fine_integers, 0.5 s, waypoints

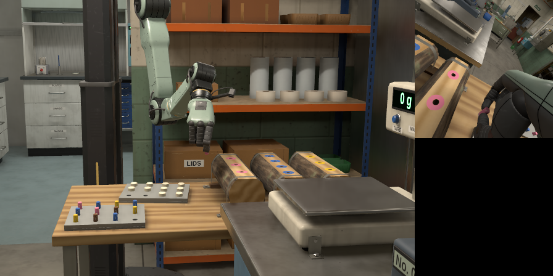R 287 -481 955, -1 -1 -100, -5 -100 1, 0, tips 22 40 129, 25 67 131, 8 53 78, -13 50 69. Base. Camera 294 -2102 1302, 0 98 -18, 100 0 1
28686,-48053,95471,31320,-723,-127,42,2245,4037,12871,2508,6684,13066,846,5295,7825,-1337,5044,6917,0,0,0

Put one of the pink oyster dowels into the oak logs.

36011,-39279,94363,31380,1754,-140,0,2313,4418,12743,2562,6331,12903,844,5297,7816,-1334,5048,6909,13,0,1
